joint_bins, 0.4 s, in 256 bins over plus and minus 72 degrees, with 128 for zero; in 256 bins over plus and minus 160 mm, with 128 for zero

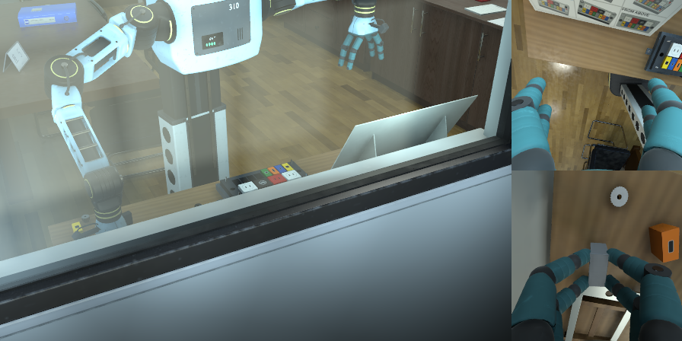R joints 57 73 -88 72 -90 59 -5, 421 -529 62, 0 0 -100, -100 -6 0, 14, tips 19 -12 130, 19 18 131, -19 15 131, -19 -15 130. L joints 117 98 -103 133 -83 103 -54, 322 359 338, 0 0 -100, 0 -100 0, 112, tips 19 66 131, 19 -66 131, -19 -66 131, -19 66 131. Torso joints 789. Base. Camera 1538 -896 966, -71 49 -51, 59 81 -3

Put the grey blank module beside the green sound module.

129 137 128 170 111 132 140 0 128 128 128 128 128 128 128 128 128 128 128 128 128 128 128 128 128 128 128 255 128 128 128 128 128 128 128 128 128 128 128 128 128 128 128 128
